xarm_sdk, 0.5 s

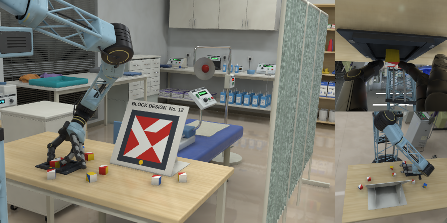R 524 18 39, -72 14 -68, -20 -98 1, 38, tips 0 -32 176, 30 115 165, 0 29 178, -30 121 160. Camera -815 -766 559, 95 23 -20, 24 -97 3
arm.set_servo_cartesian([524.1, 17.9, 39.1, 179.0, 47.5, -12.0])
arm.set_gripper_position(212)
arm.move_thumb(0.0, -31.9, 176.1)
arm.move_index(30.3, 115.5, 164.9)
arm.move_middle(0.0, 29.5, 178.1)
arm.move_ring(-30.3, 121.4, 160.1)

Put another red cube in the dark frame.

arm.set_servo_cartesian([535.8, 18.3, 85.3, 183.9, 42.6, -2.4])
arm.set_gripper_position(246)
arm.move_thumb(0.0, -34.9, 176.1)
arm.move_index(30.3, 124.9, 157.3)
arm.move_middle(0.0, 32.5, 178.1)
arm.move_ring(-30.3, 124.6, 156.9)
